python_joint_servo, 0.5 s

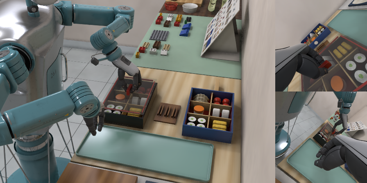R joints 117 92 -102 130 118 -65 -48, 358 -289 912, 0 0 -100, 17 98 0, 7, tips 15 36 124, 21 58 126, 4 58 125. L joints 95 17 -87 123 47 -97 91, 444 -11 887, 0 0 -100, -98 20 0, 7, tips 16 -37 124, 21 -58 125, 4 -59 125. Torso joints 202. Base. Camera 550 -1079 1590, -6 83 -55, 100 6 -1
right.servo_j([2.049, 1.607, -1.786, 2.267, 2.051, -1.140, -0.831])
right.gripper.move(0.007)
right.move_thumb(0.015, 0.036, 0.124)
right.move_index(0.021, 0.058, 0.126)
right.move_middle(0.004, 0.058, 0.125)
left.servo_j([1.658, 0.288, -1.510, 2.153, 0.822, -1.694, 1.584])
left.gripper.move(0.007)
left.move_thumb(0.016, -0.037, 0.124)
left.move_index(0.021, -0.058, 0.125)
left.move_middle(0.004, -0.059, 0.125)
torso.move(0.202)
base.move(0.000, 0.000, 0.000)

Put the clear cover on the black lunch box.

right.move_index(0.021, 0.058, 0.125)
right.move_middle(0.004, 0.057, 0.125)
left.servo_j([1.653, 0.289, -1.520, 2.150, 0.809, -1.686, 1.576])
left.gripper.move(0.000)
left.move_thumb(0.018, -0.052, 0.119)
left.move_index(0.021, -0.049, 0.122)
left.move_middle(0.004, -0.054, 0.123)
